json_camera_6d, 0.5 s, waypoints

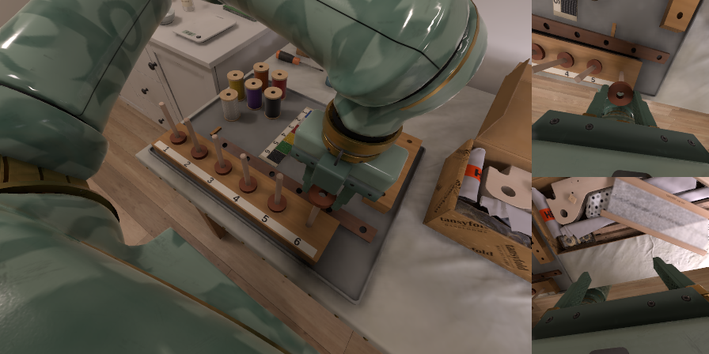R 583 79 115, 0 54 84, 81 50 -32, 110. L 88 24 322, -1 53 85, 81 50 -30, 41. Base. Head 36 57. Camera 463, 0 -54 -84
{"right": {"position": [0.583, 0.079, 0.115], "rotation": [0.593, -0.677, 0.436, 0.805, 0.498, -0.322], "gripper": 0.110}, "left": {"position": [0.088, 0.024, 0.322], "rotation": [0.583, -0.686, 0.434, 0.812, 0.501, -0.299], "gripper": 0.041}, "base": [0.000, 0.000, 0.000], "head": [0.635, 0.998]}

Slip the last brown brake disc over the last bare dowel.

{"right": {"position": [0.583, 0.079, 0.115], "rotation": [0.593, -0.677, 0.436, 0.805, 0.498, -0.322], "gripper": 0.110}, "left": {"position": [0.089, 0.062, 0.378], "rotation": [0.557, -0.509, 0.656, 0.813, 0.497, -0.304], "gripper": 0.031}, "base": [0.000, 0.000, 0.000], "head": [0.635, 0.997]}
